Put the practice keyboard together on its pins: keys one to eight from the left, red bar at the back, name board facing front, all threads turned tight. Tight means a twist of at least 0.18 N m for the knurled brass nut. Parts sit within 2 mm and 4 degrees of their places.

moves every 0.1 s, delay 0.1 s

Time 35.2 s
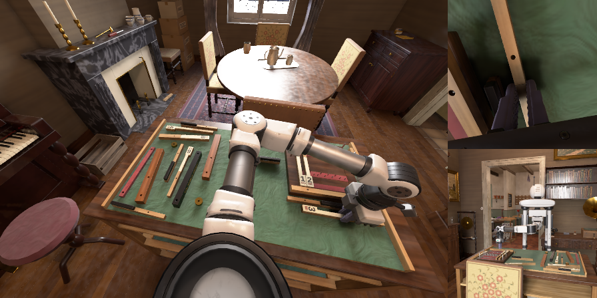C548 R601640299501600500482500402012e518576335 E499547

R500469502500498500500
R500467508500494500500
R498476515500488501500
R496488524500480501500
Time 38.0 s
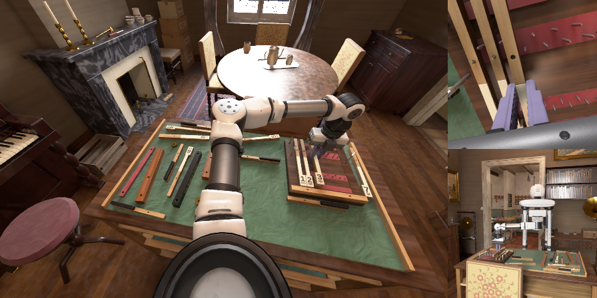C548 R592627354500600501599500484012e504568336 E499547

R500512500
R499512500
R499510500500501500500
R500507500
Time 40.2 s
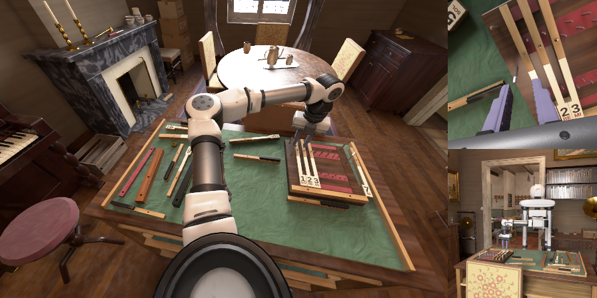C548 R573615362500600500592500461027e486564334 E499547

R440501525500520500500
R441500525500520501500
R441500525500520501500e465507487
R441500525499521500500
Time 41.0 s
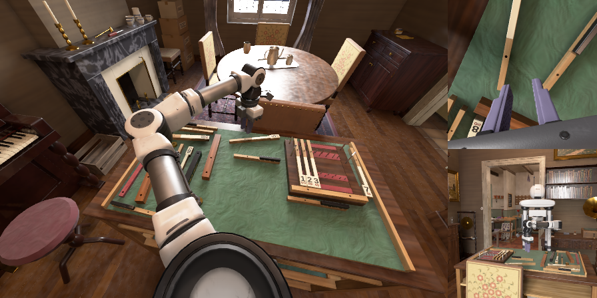C548 R521616383501600500554499416027e454568323 E499547

R441500525500520500500
R441500526500520500500
R441500526500521500500
R441500525500521501500
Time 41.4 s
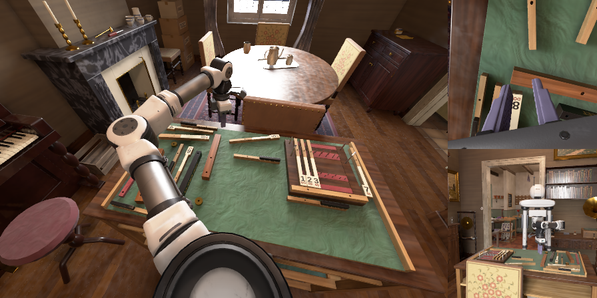C548 R496616394501600500528500404027e447569319 E499547

R441501524500520501500
R442504524500520500500
R450515521501517500500
R460526517501514501500
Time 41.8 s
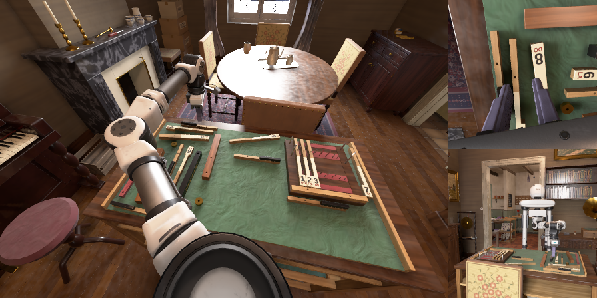C548 R471616405501600499498499400027e447569318 E499547

R475525511500509501500
R488517506500505501500
R497509503
hold
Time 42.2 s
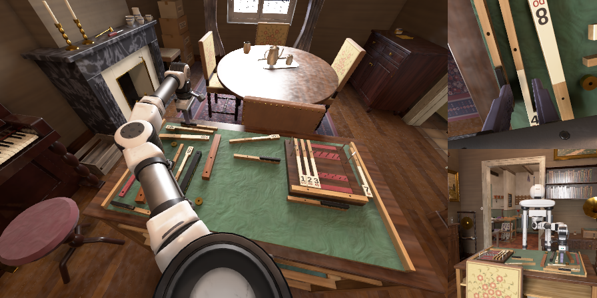C548 R458626410501600499484500401027e449574320 E499547

hold
hold
R500502500500500500493
R500505500500500499500
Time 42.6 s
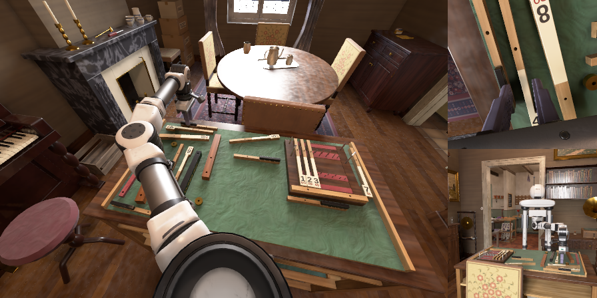C548 R458626410500600500483500401027e449574320 E499547

R500509500
R500512500
R500515500
R500516500
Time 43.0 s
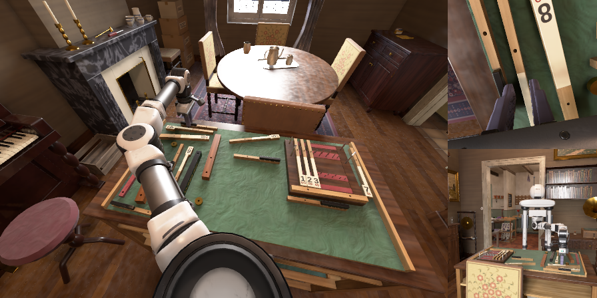C548 R458631410501600500483500401020e449576320 E499547

R500514500
R500511500
R500509500
R500507500
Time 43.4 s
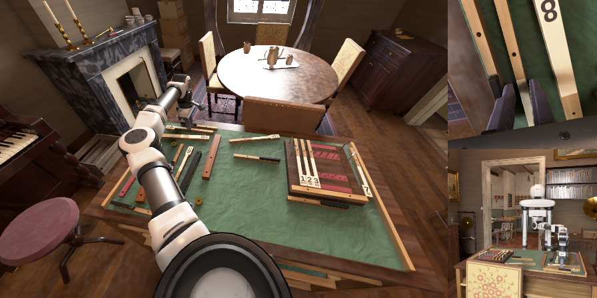C548 R458636410501600500483500401020e449579320 E499547

R500505500
hold
hold
R500500500
hold
hold
R500500500500500500480
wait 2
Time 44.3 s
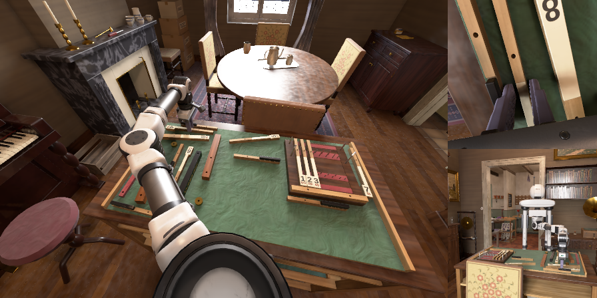C548 R458638410501600500483500401020e449580320 E499547

hold
hold
hold
R500495500
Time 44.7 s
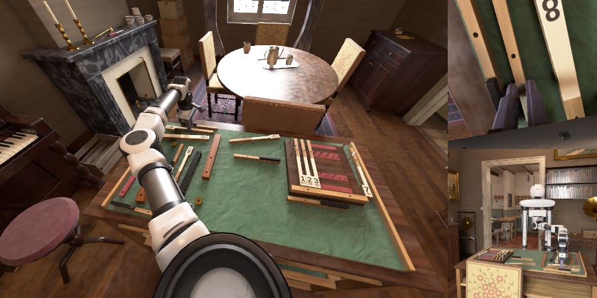C548 R458638410501600500483500401011e449580320 E499547

R500487500
R503471499500499500500
R509451497500497500500
R520444492500494500500
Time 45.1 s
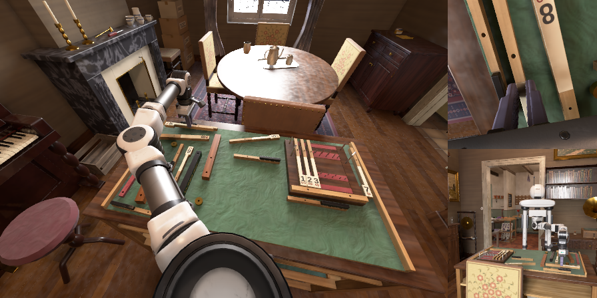C548 R459629410501600500484500401011e449577320 E499547

R534453486500489500500
R546471481499485500500e496490495
R555487477499482500500e497497497
R559498476500481500500
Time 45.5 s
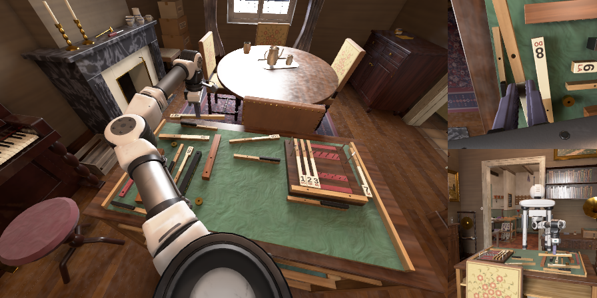C548 R475612403501600500502500400011e447568318 E499547

R560501475500481500500
R560500475500480499500
R560500475500480499500
R560500475500480500500
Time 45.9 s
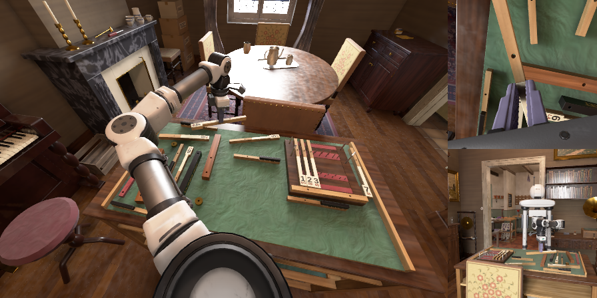C548 R500612393500600501531500405011e448567319 E499547

R560501475499480500500
R560501475499480499500
R559500476500480500500
R559499476500481500500
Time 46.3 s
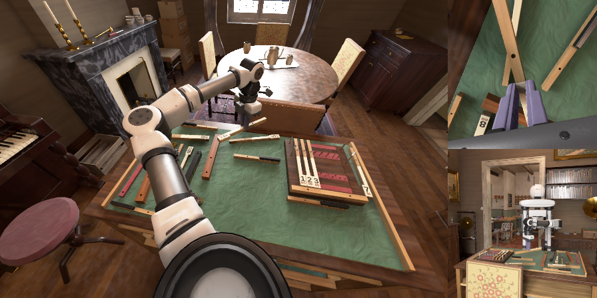C548 R526612382500600500557500418011e456566324 E499547

R560500475500481500500
R560500475500480500500
R559500475500480500500e539498514
R559500475500480499500
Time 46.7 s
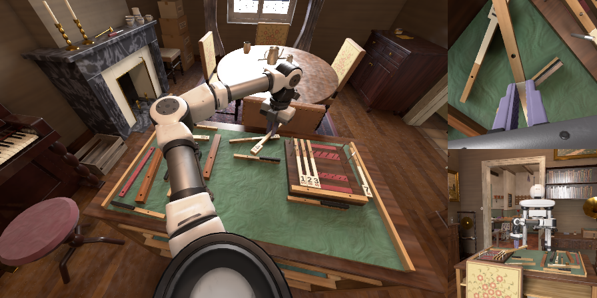C548 R552612371500600500578500437011e470563330 E499547

R559500476500480499500
R559500476500480500500
R559501476500481500500
R554509478500482500500
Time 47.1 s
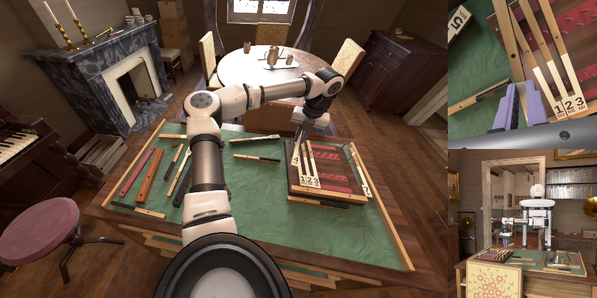C548 R577612361500600499593500463011e489562334 E499547

R546523481500485500500
R533528486500489499500
R519523492501494499500
R508513497501497499500
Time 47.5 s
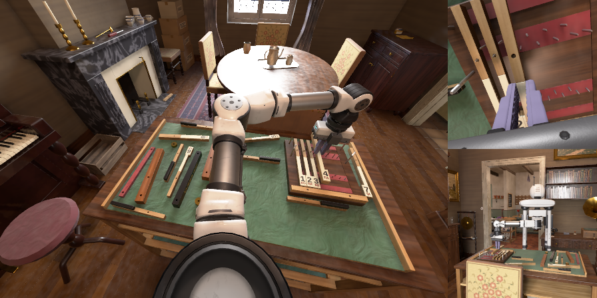C548 R595621353500600499598500482011e505564335 E499547

R502506499500499500500
hold
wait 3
R500500500
R500502499
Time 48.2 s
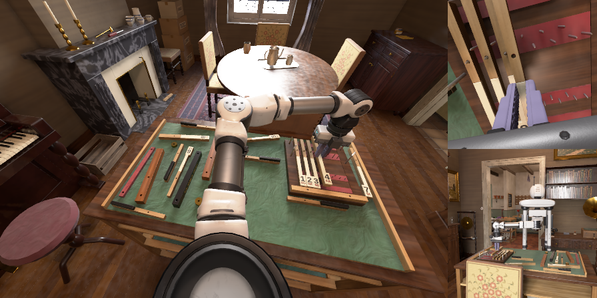C548 R596624353500600500599500483011e507566336 E499547

R500504499
R500506500
R500508500
R500510500
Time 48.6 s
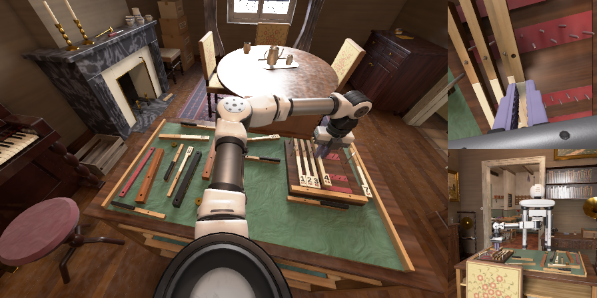C548 R596625353500600500599500483011e507567336 E499547

R499511500
R499511500
R500508500
R500504500
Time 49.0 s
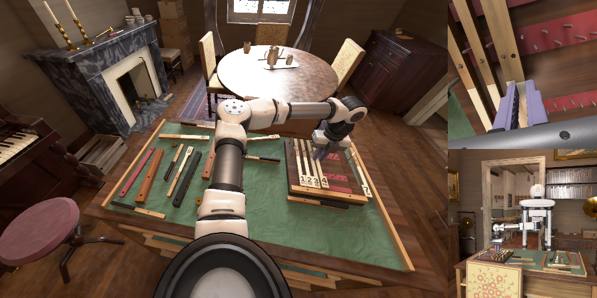C548 R596630353500600500599500483011e507569336 E499547

hold
R500500500
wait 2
R500500500500500500510
R500500500500500500505
hold
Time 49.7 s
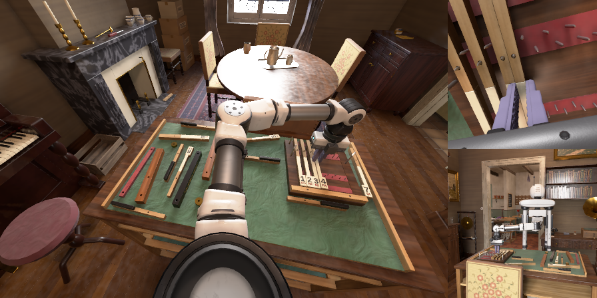C548 R596631353500600500599500483011e507569336 E499547

hold
hold
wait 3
R500495500
R499489501500501500504
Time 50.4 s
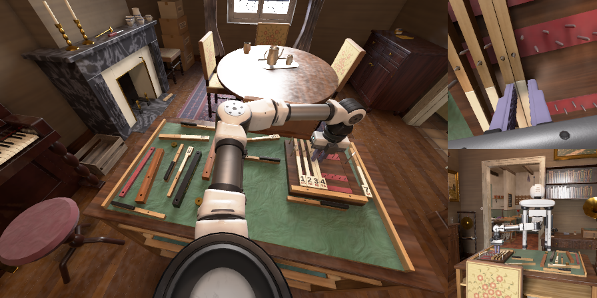C548 R596631353500600500599500483016e507569336 E499547

R493483505500505500500
R486480511500510500500
R475486521500518500500
R465494529500525500500
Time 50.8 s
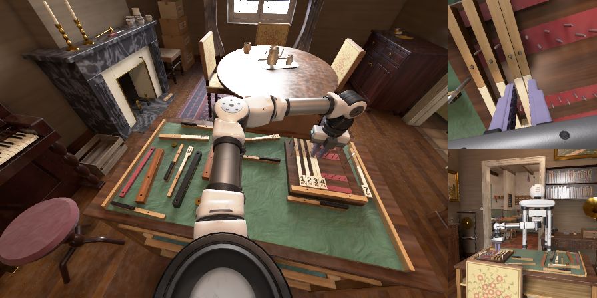C548 R593624355500600500597500476020e504566336 E499547

R457499535500530500500
R453500538500534500500
R452500540500535500500
R452501540500535500500
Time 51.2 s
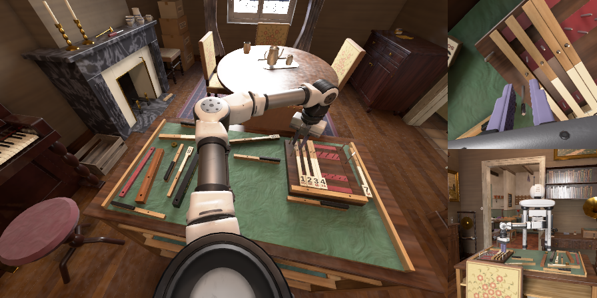C548 R576623369501600500578500438020e492567335 E499547

R452501539500535500500
R454501537500534500500
R461502532500529500500
R470505525500523500500
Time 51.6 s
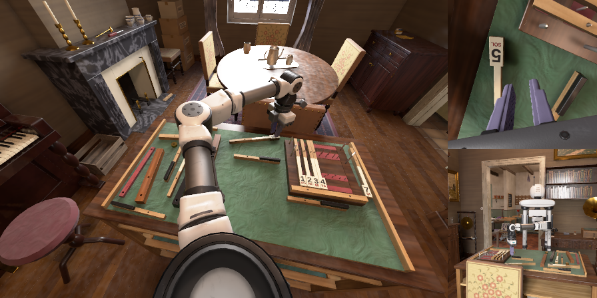C548 R555623386501600500538499408020e481569334 E499547

R481508516500515501500
R491509508501508501500
R497506503501503500500
hold
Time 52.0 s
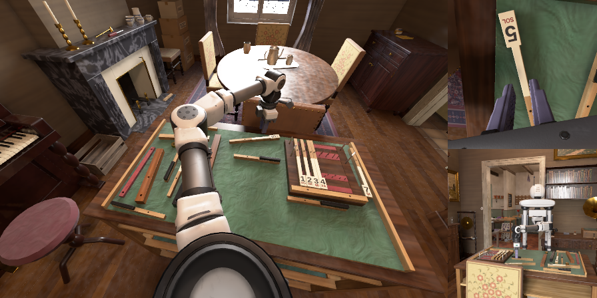C548 R546626394501600500515500401020e478571333 E499547

hold
hold
R500506499
R500513499e498511500
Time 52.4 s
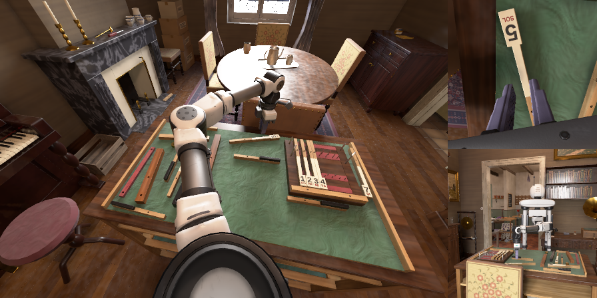C548 R546627394501600500514500401020e478571333 E499547

R500520499
R500523500
R500521500
R500517500
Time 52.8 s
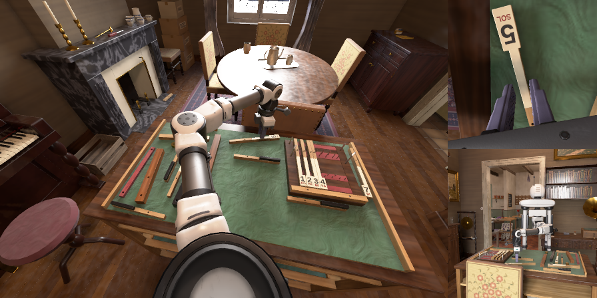C548 R546635393501600500514500401020e478576334 E499547

R500511500
R500507500
hold
hold
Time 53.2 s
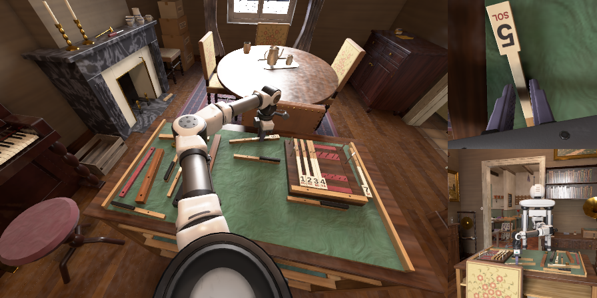C548 R546640394501600500515500401020e478579334 E499547

hold
R500500500500501500480
hold
R500500500500500500500
hold
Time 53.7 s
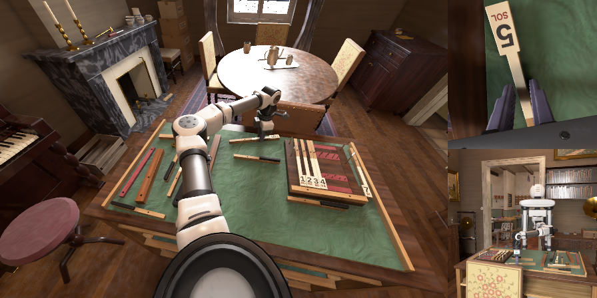C548 R546640394501600500514500401020e478579334 E499547

hold
hold
R500496500
R500488500
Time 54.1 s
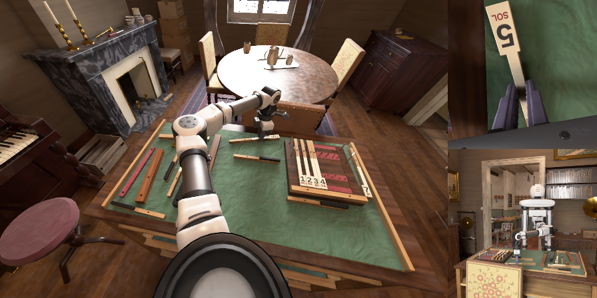C548 R546640394501600500514500401012e478579334 E499547

R503472497500503500500
R508452493500508500500
R516445486500515500500
R525452478500524500500
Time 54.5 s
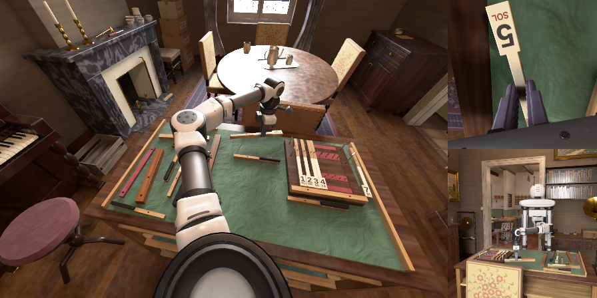C548 R547628392501600500509500400012e478573333 E499547

R532469472499531500500
R535486468499534501500
R536497467500536501500
R537499467500536500500
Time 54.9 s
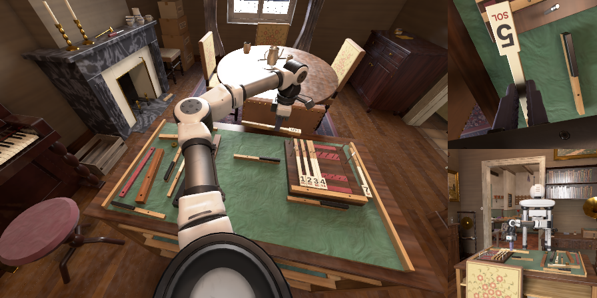C548 R560614381500600500467500406012e483566334 E499547

R537500467500536500500
R537501466500536500500
R538500466500536500500
R537500466499536500500
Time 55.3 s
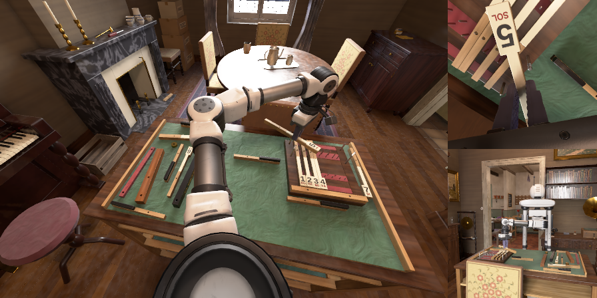C548 R576614366500600501423500436012e491566335 E499547

R537501467499536500500
R537502467500536499500
R533510470500533499500
R527523475500528499500
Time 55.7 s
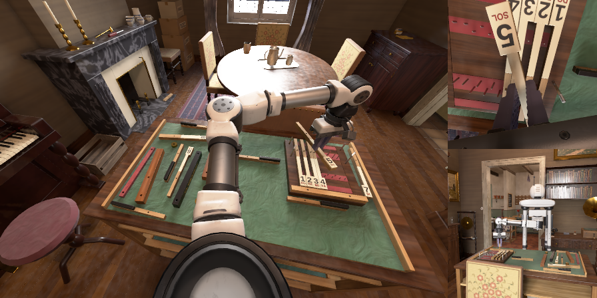C548 R592614352500600500401500485012e503567336 E499547

R520528482500520500500
R512522490500511500500
R505512495500504500500
R501505498
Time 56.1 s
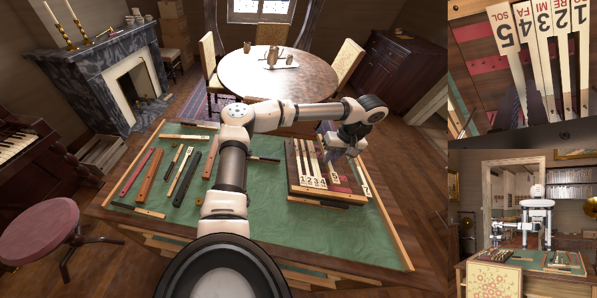C548 R601624344501600500401501516012e510572336 E499547

hold
R500500501500500500500
hold
hold
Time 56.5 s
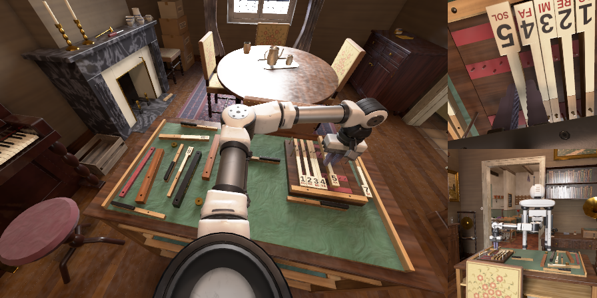C548 R601625344501600500401501517012e511572336 E499547

R500501500
R500502499
R499504499
R499506500
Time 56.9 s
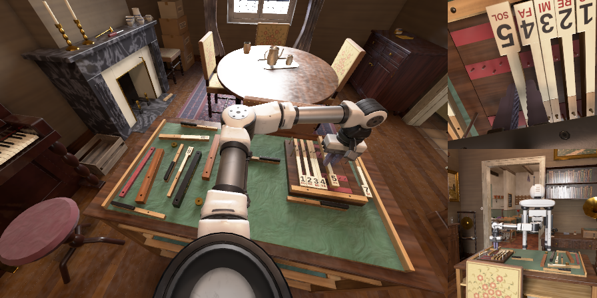C548 R601626344501600500401501517012e511572336 E499547

R500508500
R501510500
R500512500
R499512500
